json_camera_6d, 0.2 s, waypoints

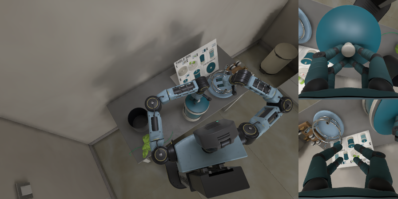R 480 -115 1045, -1 -2 100, -97 23 -1, 26, tips 19 -21 131, 19 21 131, -19 21 131, -19 -21 131. L 326 -4 1117, 10 39 91, -68 70 -23, 17, tips 19 17 130, 19 -17 130, -19 -5 130, -19 6 130. Base. Camera 1313, -9 -39 -91
{"right": {"position": [0.480, -0.115, 1.045], "rotation": [0.233, 0.972, 0.018, -0.972, 0.233, -0.006], "gripper": 0.026, "thumb": [0.019, -0.021, 0.131], "index": [0.019, 0.021, 0.131], "middle": [-0.019, 0.021, 0.131], "ring": [-0.019, -0.021, 0.131]}, "left": {"position": [0.326, -0.004, 1.117], "rotation": [0.730, 0.595, -0.335, -0.676, 0.702, -0.225], "gripper": 0.017, "thumb": [0.019, 0.017, 0.130], "index": [0.019, -0.017, 0.130], "middle": [-0.019, -0.005, 0.130], "ring": [-0.019, 0.006, 0.130]}, "base": [0.000, 0.000, 0.000]}

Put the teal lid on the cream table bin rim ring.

{"right": {"position": [0.480, -0.115, 1.045], "rotation": [0.226, 0.974, 0.014, -0.974, 0.226, -0.006], "gripper": 0.027, "thumb": [0.019, -0.021, 0.131], "index": [0.019, 0.022, 0.131], "middle": [-0.019, 0.021, 0.131], "ring": [-0.019, -0.021, 0.131]}, "left": {"position": [0.326, -0.002, 1.122], "rotation": [0.730, 0.598, -0.330, -0.677, 0.699, -0.230], "gripper": 0.002, "thumb": [0.019, 0.006, 0.126], "index": [0.019, 0.002, 0.122], "middle": [-0.019, 0.011, 0.121], "ring": [-0.019, -0.010, 0.121]}, "base": [0.001, -0.001, -0.001]}
